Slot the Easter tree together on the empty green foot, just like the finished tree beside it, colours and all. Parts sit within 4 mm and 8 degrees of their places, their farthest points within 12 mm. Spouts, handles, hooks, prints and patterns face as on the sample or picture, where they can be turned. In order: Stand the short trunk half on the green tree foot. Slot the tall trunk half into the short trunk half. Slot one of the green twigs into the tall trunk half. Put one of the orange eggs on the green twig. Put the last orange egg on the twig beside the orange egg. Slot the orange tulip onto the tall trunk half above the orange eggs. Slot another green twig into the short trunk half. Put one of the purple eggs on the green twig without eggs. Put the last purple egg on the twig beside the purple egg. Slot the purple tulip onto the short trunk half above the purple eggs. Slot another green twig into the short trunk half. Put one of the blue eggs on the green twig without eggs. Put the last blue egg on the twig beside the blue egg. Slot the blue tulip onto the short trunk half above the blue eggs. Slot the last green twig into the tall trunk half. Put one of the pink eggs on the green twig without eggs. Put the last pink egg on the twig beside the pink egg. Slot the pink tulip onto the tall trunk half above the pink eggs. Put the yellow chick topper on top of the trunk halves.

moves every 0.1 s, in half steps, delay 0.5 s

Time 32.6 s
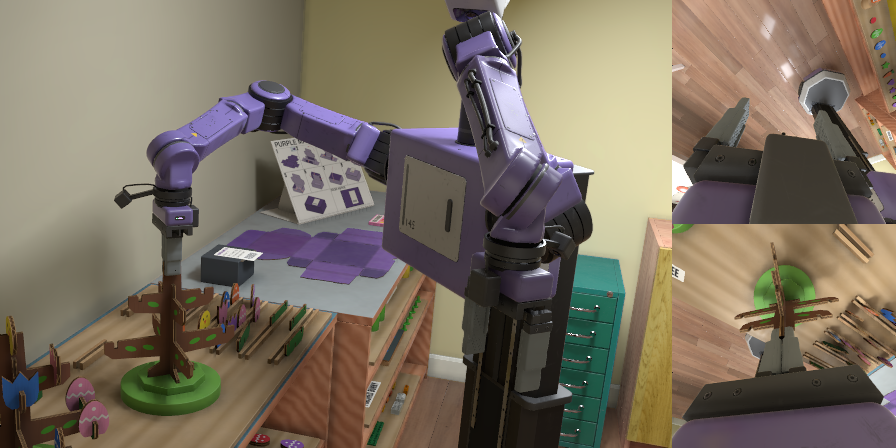C516 R429635616499600499454500589006e465565691 L551609477500600500457500590094e549522554

hold
hold
hold
R500502500500500500513
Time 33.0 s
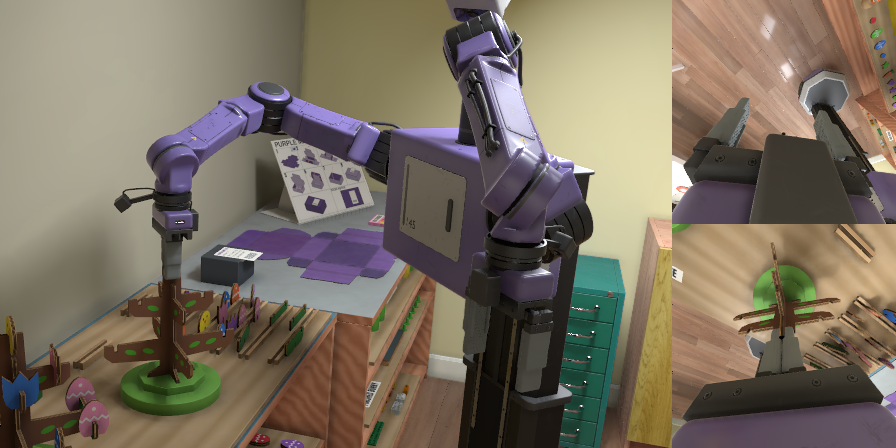C516 R429636616499600499455500589006e464566691 L552609477500600500457500590094e549522554

hold
R498500500
hold
R500490500
R502478500
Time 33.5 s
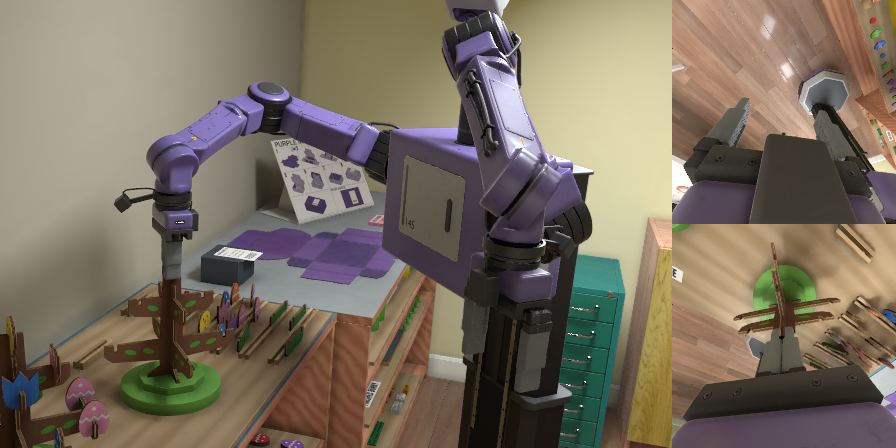C516 R429636616499600499454500589006e464566691 L551609477500600500457500590094e549522554

R502456504500502500500
R505436508500508500500
R512440523502520500506
R526466548504534498500
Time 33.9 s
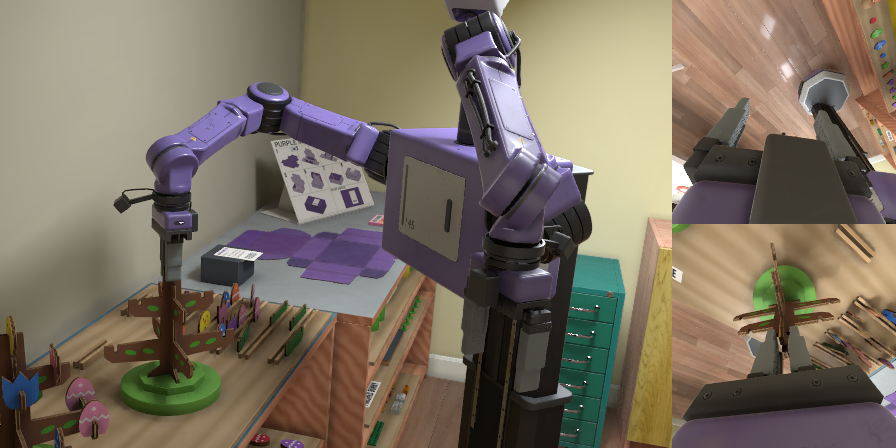C516 R428637616499600499455500589019e464566691 L551609477500600500457500590094e549522554

R539500573504550498500
R546524586506566499500
R546536588506576501500
R546540584508582501500
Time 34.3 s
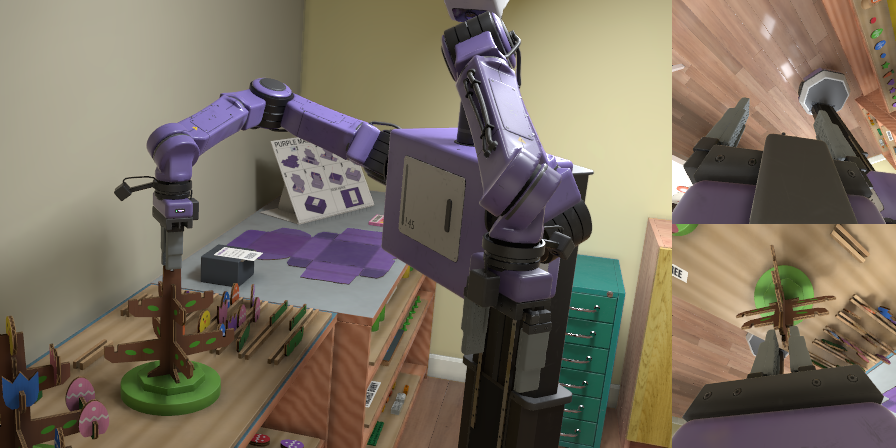C516 R429629617499600499456500590019e466563692 L551609477500600500457500590094e549522554

R543540577508584501500
R540540571508584503500
R538540569508584503500
R536542567508582505500
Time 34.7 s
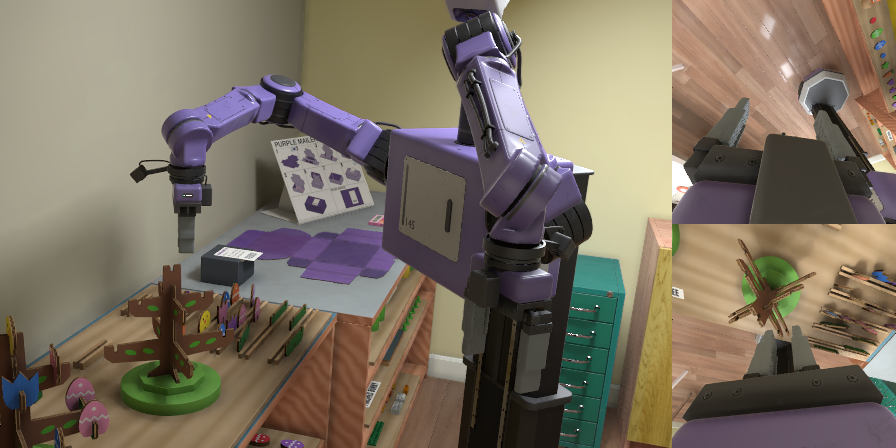C516 R435627628500600501484498599025e471563703 L551609477500600500457500590094e549522554

R536546567508582505500
R534548565508580505500
R531550561509578507500
R529554556509572507500
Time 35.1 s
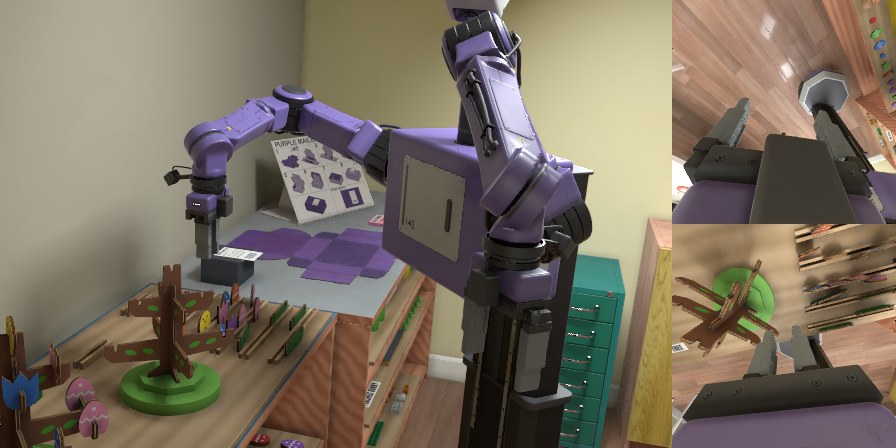C516 R443634643500600506537494593025e477570716 L551609477500600500457500590094e549522554

R526556548507566507500
R524560542507558507500
R521564536507552507500
R517568531505546506500
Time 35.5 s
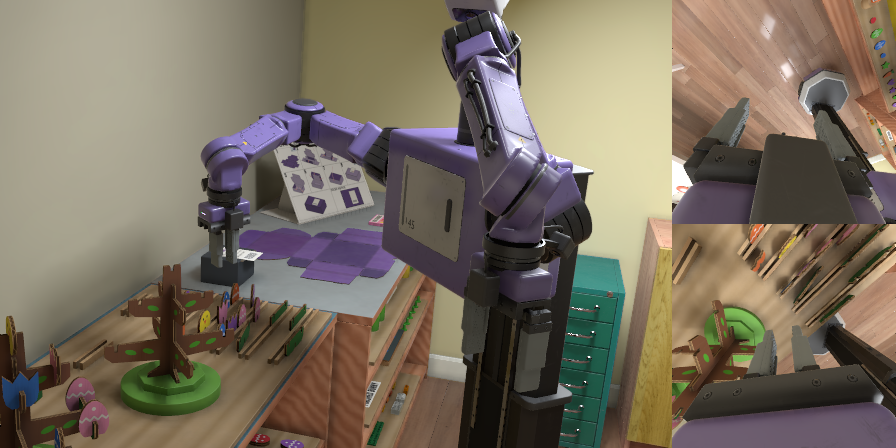C516 R449643656501599510580493560025e485578725 L551609477500600500457500590094e549522554

R512572523505538506500
R507574513502530504500
R505572506502518504500
R502568502
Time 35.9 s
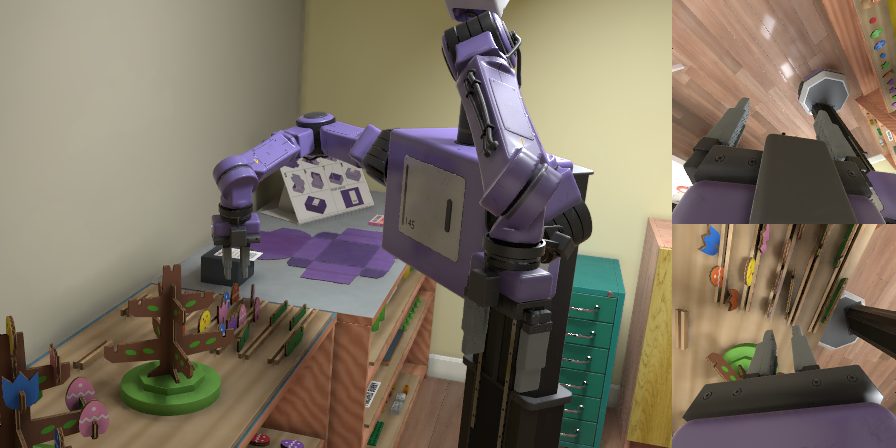C516 R454653666501599514598496519025e492586731 L551609477500600500457500590094e549522554

R500556500500502500500
R500538500
R500520500
hold
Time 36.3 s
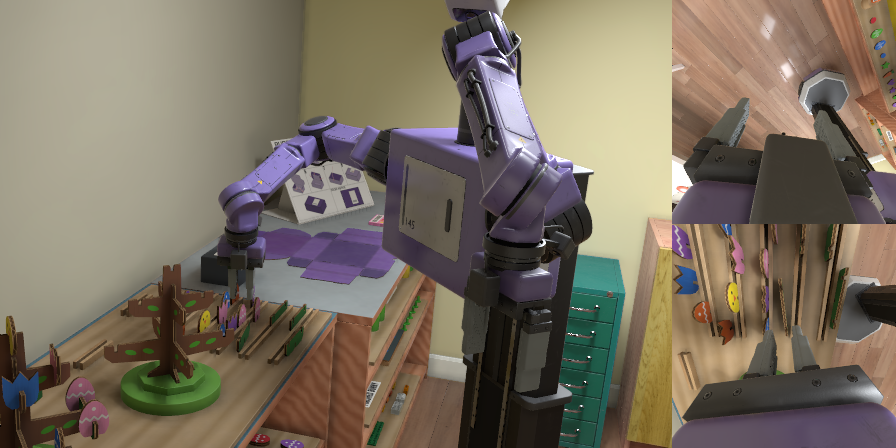C516 R457667670502599517600499493025e494588732 L551609477500600500457500590094e549522554

hold
hold
R500508500
R498520500
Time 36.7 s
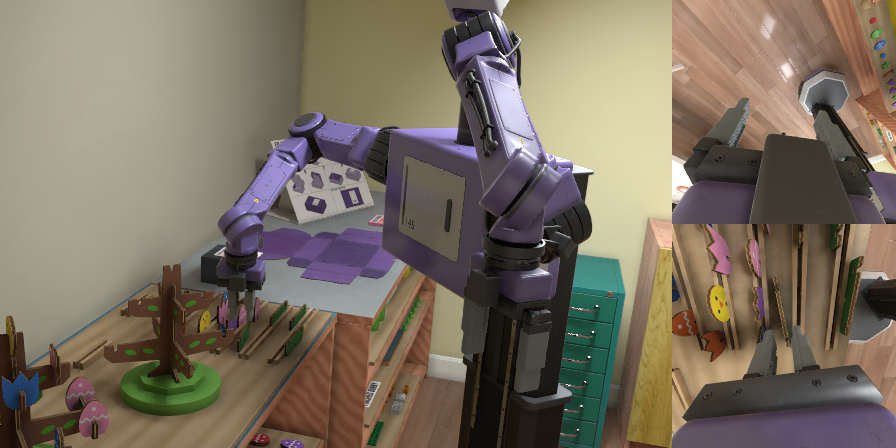C516 R457678671502598517599500489025e489586728 L551609477500600500457500590094e549522554

R498534500
R500540500e482502483
R500540502e482504483
R500536500500500502500e485504485
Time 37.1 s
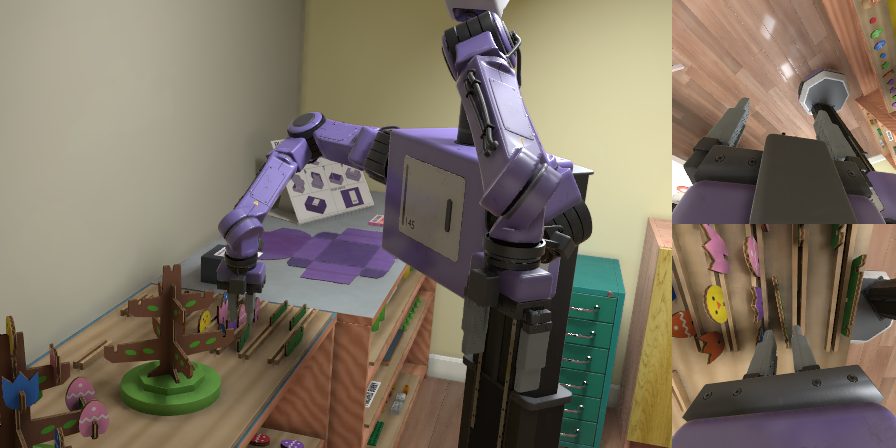C516 R457679671502599517599500489025e488586728 L551609477500600500457500590094e549522554

R500526500e487504489 Le500500502
R500516500
R500506500
R500502500500500500476
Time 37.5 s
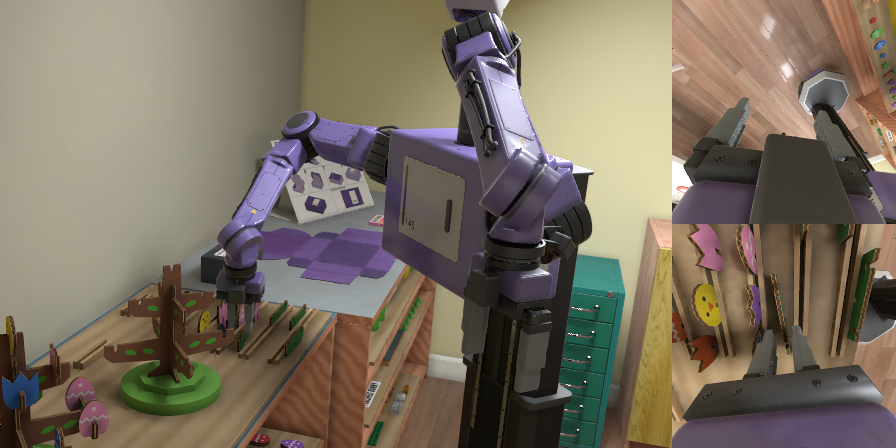C516 R457685671502598517599500489025e485585726 L551609477500600500457500590094e549522554

hold
R500500500
hold
R500498500
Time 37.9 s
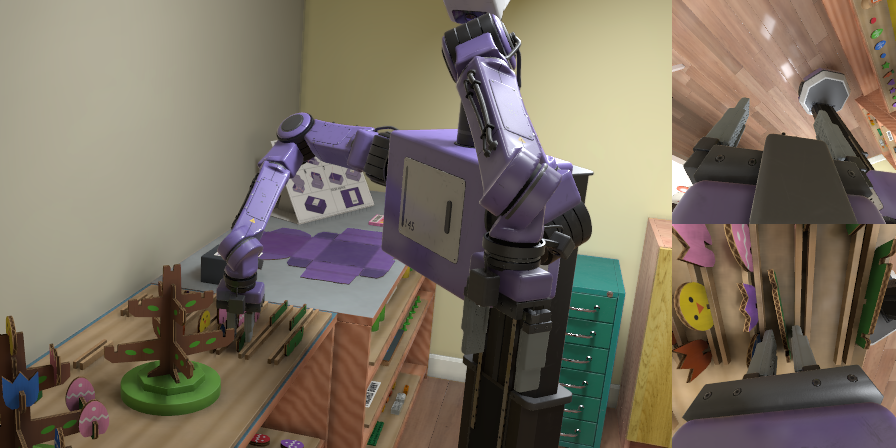C516 R457690671501598517599500489025e483586724 L551609477500600500457500590094e550522554

R500486500
R500468498
R491444493
R481426486500496500500
R459408469500492500500
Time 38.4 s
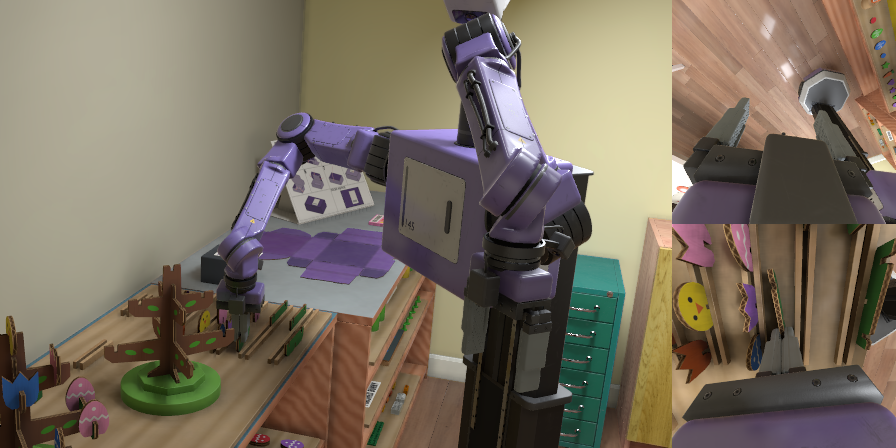C516 R457690671501598517599500489005e483586724 L551609477500600500457500590094e550522554

R440398457500488498500
R427392448500486498500
R425390446500484500500
R427390444500482500500
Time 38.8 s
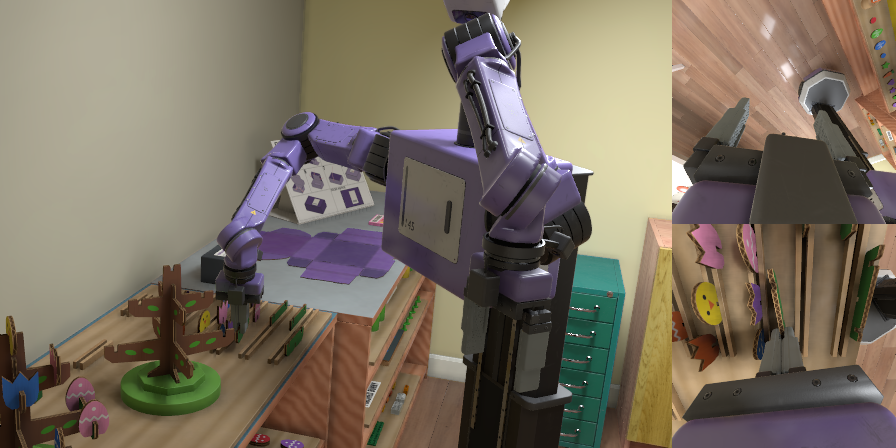C516 R456683670501599517599501489005e485586726 L551609477500600500457500590094e550522554

R427390444500478500500
R426394440500478500500
R426398434500476500500
R429408420500476500500
